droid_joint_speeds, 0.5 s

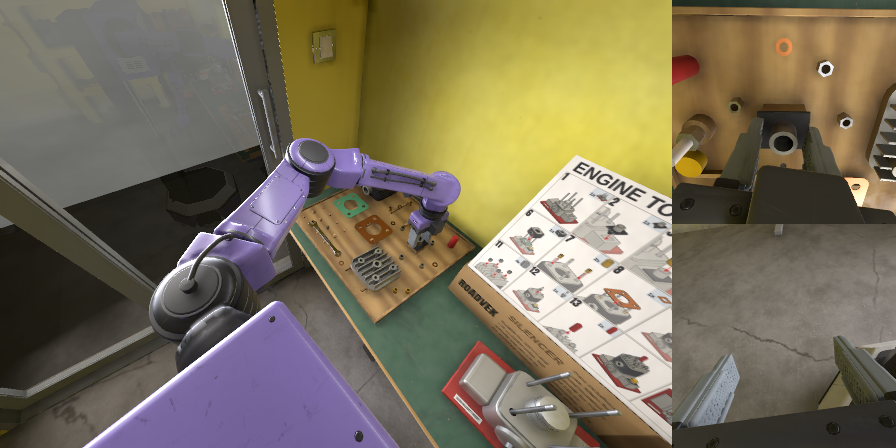R joints 16 27 53 52 -59 -52 37, -100 -287 486, -82 0 -57, 0 100 0, 94. L joints 92 34 68 72 -57 -84 -48, 599 220 872, 0 0 -100, -95 31 0, 42. Torso joints 776. Base. Head 48 50. Camera 102 57 1488, 43 47 -77, 74 -68 0

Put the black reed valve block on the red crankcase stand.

[0.00, 0.00, 0.00, 0.00, 0.00, 0.00, 0.00, 0.00, 0.00, 0.01, 0.00, 0.01, -0.01, 0.00, 0.00, 1.00, 0.000, 0.000, 0.000, 0.000, 0.00, 0.00]
